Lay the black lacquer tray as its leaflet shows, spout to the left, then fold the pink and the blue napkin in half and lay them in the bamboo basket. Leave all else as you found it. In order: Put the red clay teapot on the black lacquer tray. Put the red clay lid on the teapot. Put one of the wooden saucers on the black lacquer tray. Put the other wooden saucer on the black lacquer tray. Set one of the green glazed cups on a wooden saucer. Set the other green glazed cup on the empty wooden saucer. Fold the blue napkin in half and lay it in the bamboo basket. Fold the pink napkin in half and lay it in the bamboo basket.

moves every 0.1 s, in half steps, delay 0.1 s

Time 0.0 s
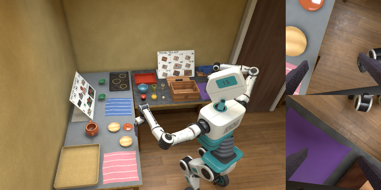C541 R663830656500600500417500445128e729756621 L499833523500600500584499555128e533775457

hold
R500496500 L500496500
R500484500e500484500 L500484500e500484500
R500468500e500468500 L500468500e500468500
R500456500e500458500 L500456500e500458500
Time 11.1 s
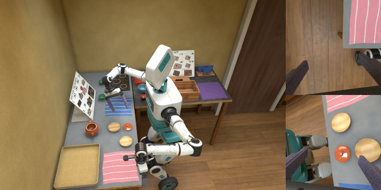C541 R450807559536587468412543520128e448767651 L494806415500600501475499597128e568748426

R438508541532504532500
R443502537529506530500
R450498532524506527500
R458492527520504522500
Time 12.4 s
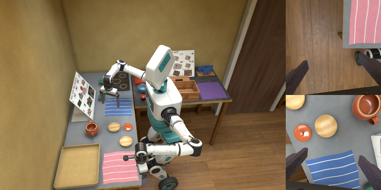C541 R429806572500600500406500534128e447755644 L494806415500600501475499597128e568748426

R453528465494564503500
R446534458493574505500
R440536455493580508500
R439536454495582509500
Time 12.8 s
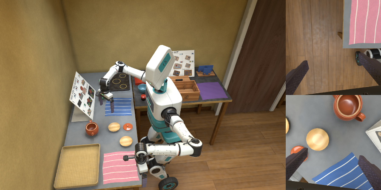C541 R420812565497600497430500571128e444756638 L494806415500600501475499597128e568748426

R439534454495582509500
R439536454496582511500
R438536456498582512500
R439534454500582512500
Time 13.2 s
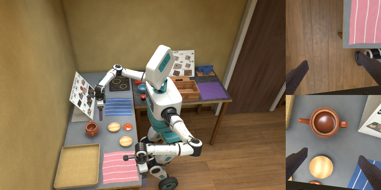C541 R407820556489599498485500599128e441758627 L494806415500600500475499597128e568748426

R440534455501580510500
R442534456501576510500
R453528465502562508500
R466520474503546506500
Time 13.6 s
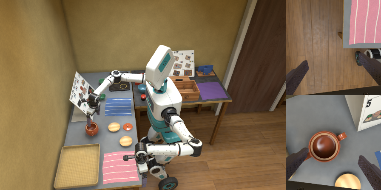C541 R393827546485598508544500590128e440761607 L494806415500600500475500597128e568748426

R482510487502524505500
R494504494501508503500
hold
hold
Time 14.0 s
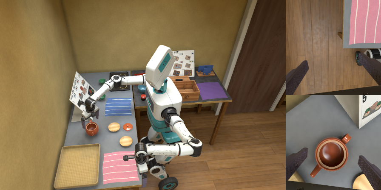C541 R389830543484598513562500578128e441763597 L494806415500600500475499597128e568748426

R497522498499498502500
R495546497499496502500
R496566500
R498572499
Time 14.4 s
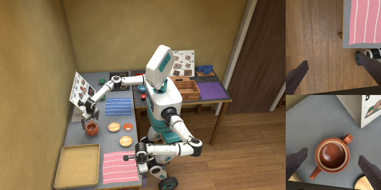C541 R388835542483598512561500579128e441765597 L494806415500600501475499597128e568748426

R500570500
R500564500
R500550500
R500534500
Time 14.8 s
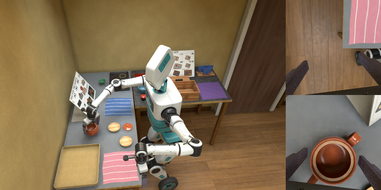C541 R388850543483598512561500579128e441773596 L494806415500600501475499597128e568748426

R500516500
hold
hold
R498500499500500500468
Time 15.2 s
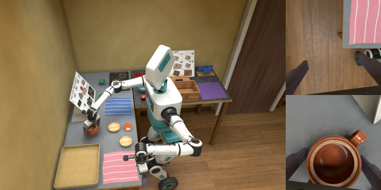C541 R388855542483598512561501579128e441775595 L494806415500600501475499597128e568748426

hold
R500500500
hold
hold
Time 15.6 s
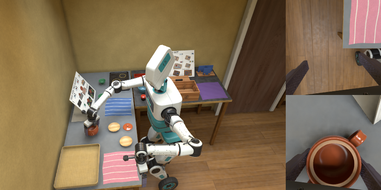C541 R388855542483598512561500579108e441776595 L494806415500600501475499597128e568748426

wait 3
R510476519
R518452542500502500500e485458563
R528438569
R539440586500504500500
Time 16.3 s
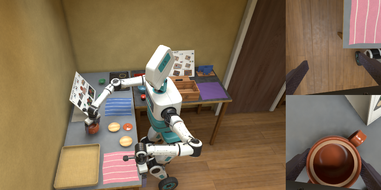C541 R390850547483598513561501579109e440771602 L494806415500600501475499597128e568748426

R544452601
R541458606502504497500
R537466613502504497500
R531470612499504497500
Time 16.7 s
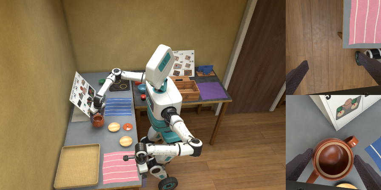C541 R399839567482598513563501578104e440763627 L494806415500600501475499597128e568748426

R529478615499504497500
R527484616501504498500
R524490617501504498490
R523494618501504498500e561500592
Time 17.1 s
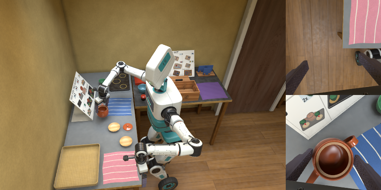C541 R405835592483598513565501576104e449761651 L494806415500600501475499597128e568748426

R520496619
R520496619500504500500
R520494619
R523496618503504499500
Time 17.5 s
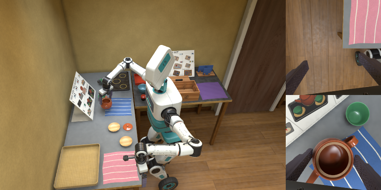C541 R410834618484598513567501574104e464763671 L494806415500600501475499597128e568748426

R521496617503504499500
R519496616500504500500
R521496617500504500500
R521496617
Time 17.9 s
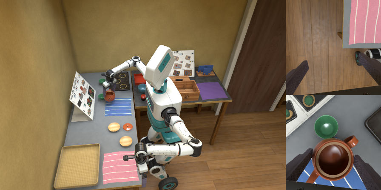C541 R415833643484598513569501573104e482768684 L494806415500600501475499597128e568748426

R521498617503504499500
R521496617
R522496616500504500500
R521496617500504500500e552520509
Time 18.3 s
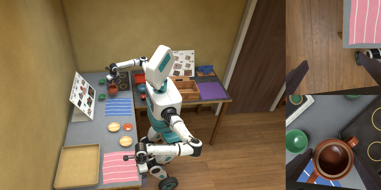C541 R420833669485598514570501571104e498773690 L494806415500600501475499597128e568748426

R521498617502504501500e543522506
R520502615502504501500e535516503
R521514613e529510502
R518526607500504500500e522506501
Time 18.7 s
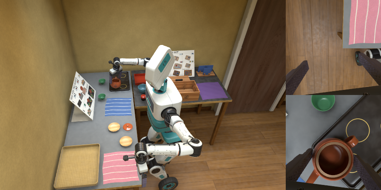C541 R424833695485598514572501569104e509777691 L494806415500600501475499597128e568748426

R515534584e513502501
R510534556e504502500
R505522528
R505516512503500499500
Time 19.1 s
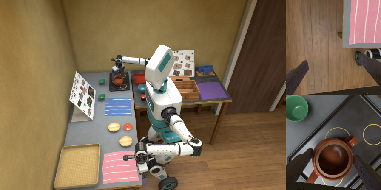C541 R427839713485598514573502568104e512778691 L494806415500600501475499597128e568748426

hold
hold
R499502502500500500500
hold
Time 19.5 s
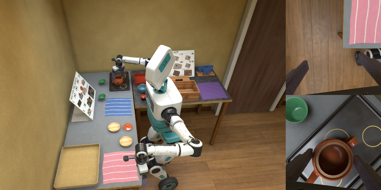C541 R427839714484598514573502569103e512778691 L494806415500600501475499597128e568748426

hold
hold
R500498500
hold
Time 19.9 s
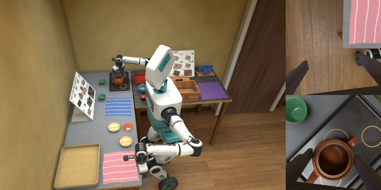C541 R428839714484598514573502569103e512778691 L494806415500600501475499597128e568748426

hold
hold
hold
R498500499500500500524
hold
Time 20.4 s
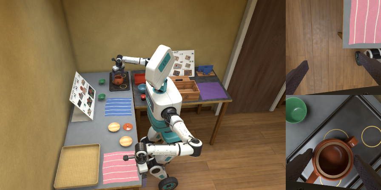C541 R428839714484598514573502569103e512778691 L494806415500600501475499597128e568748426

hold
hold
hold
hold
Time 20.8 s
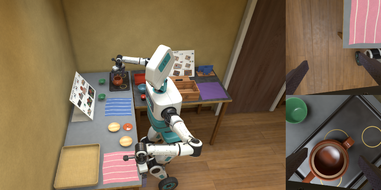C541 R427839714484598514573502569127e512778691 L494806415500600501475499597128e568748426

hold
hold
R502526492502508497500
R504550484503512495500
R502560488502508497500
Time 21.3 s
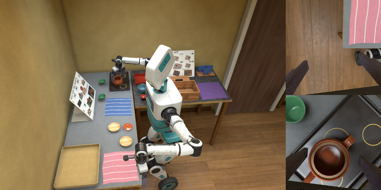C541 R428843713486598516575500566127e512777691 L494806415500600501475499597128e568748426

R500556496
R500546500
R500532500
R502516501
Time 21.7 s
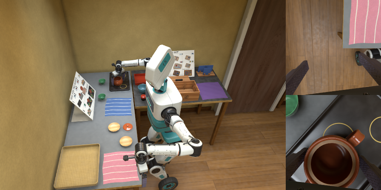C541 R428854712488598516577499564127e510776691 L494806415500600501475499597128e568748426

hold
hold
R498498499500500500468
hold
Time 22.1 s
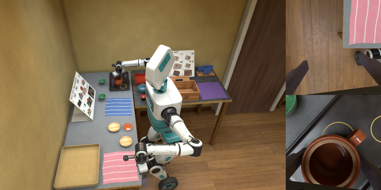C541 R428855712488598516577499564127e510776691 L494806415500600501475499597128e568748426

hold
hold
hold
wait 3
R498482503
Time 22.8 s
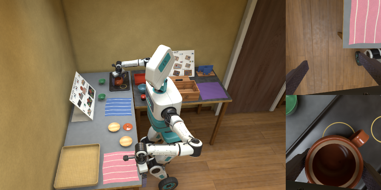C541 R428855712488598516577499564108e510776691 L494806415500600501475499597128e568748426

R496466511500498500500
R487472527500496500500e485504498
R479488541500494500500
R476500546500494500500
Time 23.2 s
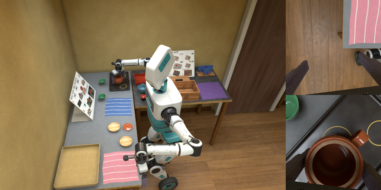C541 R427850715488598516576499565108e509776691 L494806415500600501475499597128e568748426

R479504541502494501500
R489502524
R496498507
hold
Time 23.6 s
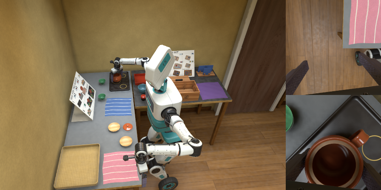C541 R423851723487598516573499568108e503775690 L494806415500600501475499597128e568748426

hold
R498514499499502502500
R496528500499506502516
R496520500
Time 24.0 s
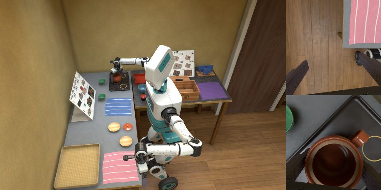C541 R422852723486598516574499568108e503775690 L494806415500600501475499597128e568748426

hold
hold
hold
hold
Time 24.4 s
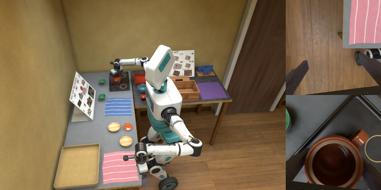C541 R422855723487598516575499566124e501775690 L494806415500600501475499597128e568748426

hold
hold
R500468500
R500432500
R503402495
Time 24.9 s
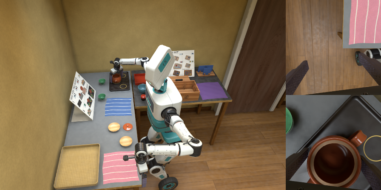C541 R421850723486598516575500566124e502775690 L494806415500600501475499597128e568748426

R505394482498496499460
R512420442497488498460e515510502
R518458402497480496460e526516503
R522488384497476496500e530512503
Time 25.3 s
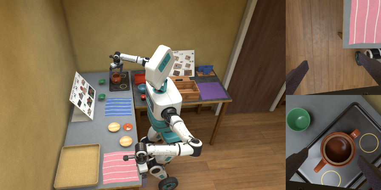C541 R423831714485598514571500571124e505776691 L494806415500600501475499597128e568748426

R526506377496474495460e524510502
R527512375494474494460e518510501
R524512371494472494461e509504500
R524512371496472495500e500498500
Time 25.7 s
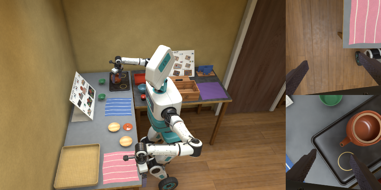C541 R428831688486598510556500583082e511778691 L494806415500600501475499597128e568748426

R524514371497474494500e488494500
R524514371495474493500e473490499
R524512371495474493500e467490497
R524510371496474495500
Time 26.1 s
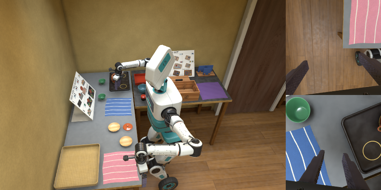C541 R433834661488599506539499592045e509777691 L494806415500600501475499597128e568748426

R523510373496472495500
R524514371497472494500
R522512370497474494500
R522512370497474494500
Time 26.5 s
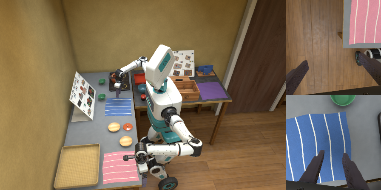C541 R438836634490599503520499598045e496772689 L494806415500600501475499597128e568748426

R521512372497474496500
R523512373497474496500
R528510373497474494500e397468426
R534510374497474494500e400470412
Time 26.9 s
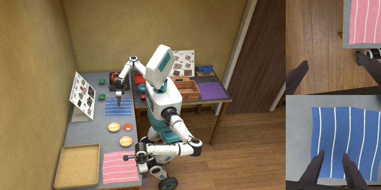C541 R442838606493600501501499600045e474766679 L494806415500600500475500597128e568748426

R544510378498474495500e408474402
R553510381498474495500
R558510385498474495500
R559510386498476495500
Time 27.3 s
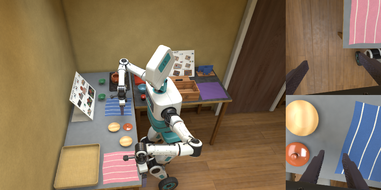C541 R452840580496600500481499598045e453760658 L494806415500600500475500597128e568749426

R559510391498476495500
R550508411500480496500e466500394
R537506434499486497500e481496420
R521504463497492498500
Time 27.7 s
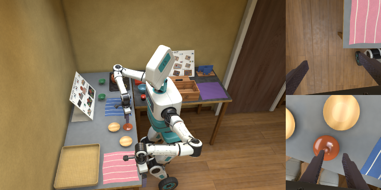C541 R463842560499600501466499594045e442759632 L494806415500600500475500597128e568748426

hold
R501500498498500499500
R500500500
R500506500
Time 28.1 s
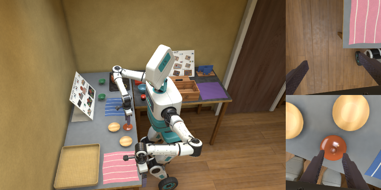C541 R464842557500600499464500593045e441759627 L494806415500600501475499597128e568748426

R497528498
R495550497502500501500
R497552498
R499542497500500500500
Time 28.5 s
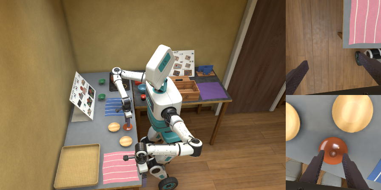C541 R464850556500600500464500593045e440762625 L494806415500600501475499597128e568748426

R500522500
hold
R500500500
R500500500500500500462
hold
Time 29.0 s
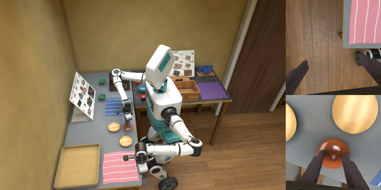C541 R464854556500600500464500593045e440766624 L494806415500600501475499597128e568748426

hold
hold
hold
hold
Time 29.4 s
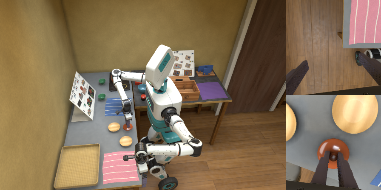C541 R464854556500600500464500593019e440766624 L494806415500600501475499597128e568748426

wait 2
R490482522
R480464548
R469464579
R460472599e540480617
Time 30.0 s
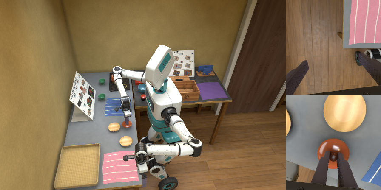C541 R461849563500600500464500593019e441764631 L494806415500600501475499597128e568748426

R455476608
R456476611
R458476612
R462476612
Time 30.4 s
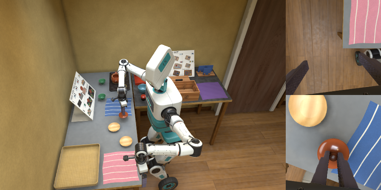C541 R452843587500600499464501593019e453761658 L494806415500600501475499597128e568748426

R470476614
R477476618
R482476618
R483476619
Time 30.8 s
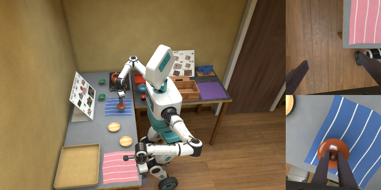C541 R446838612500600499464501593019e474765679 L494806415500600501475499597128e568748426

R483476619
R483476619
R483476619e572528520
R483476619e559528513
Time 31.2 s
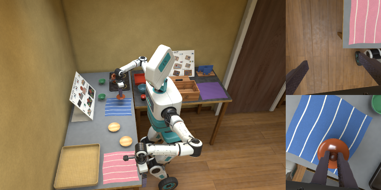C541 R443833637500600499464501593019e495772689 L494806415500600501475499597128e568748426

R482476618e546526508
R482476618
R481476620
R481476620
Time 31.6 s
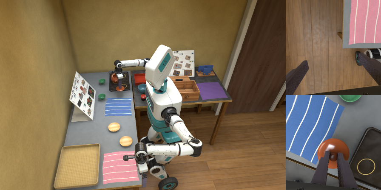C541 R439827666500600499464501593019e508777691 L494806415500600501475499597128e568748426

R481474620
R481474620e489500499
R479474619
R479478619
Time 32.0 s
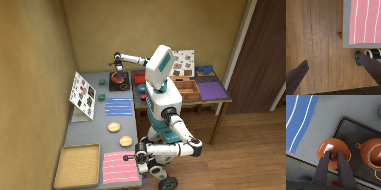C541 R436823688500600499464501593019e508778691 L494806415500600501475499597128e568748426

R480492617
R481508607
R485532572
R491546536
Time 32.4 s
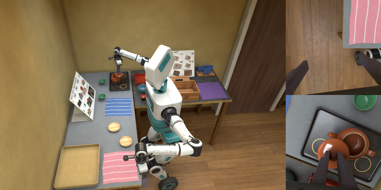C541 R433823712500600499464501593019e502774690 L494806415500600501475499597128e568748426

R495534513
hold
hold
hold
hold
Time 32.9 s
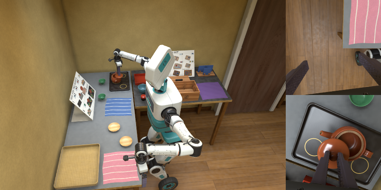C541 R432829714500600500464500593019e502774690 L494806415500600501475499597128e568748426

hold
R479504518
R458510534
R453518535
R461524529
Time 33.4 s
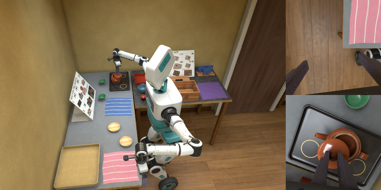C541 R426830719501600499464501593019e492771688 L494806415500600501475499597128e568748426

R479524518
R493520508
R499510502
hold
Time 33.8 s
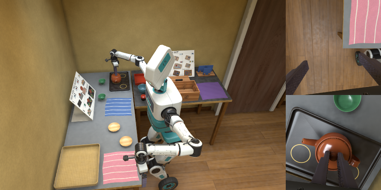C541 R422834722500600500464500593019e488770686 L494806415500600501475499597128e568748426

R500500500
hold
R500500500498500499518
R500500500
R500500500500500500500
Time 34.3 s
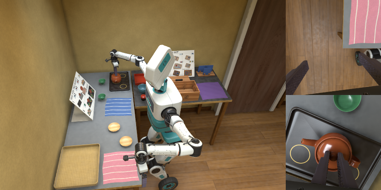C541 R422835722500600500464500593019e488770686 L494806415500600501475499597128e568748426

hold
hold
hold
hold
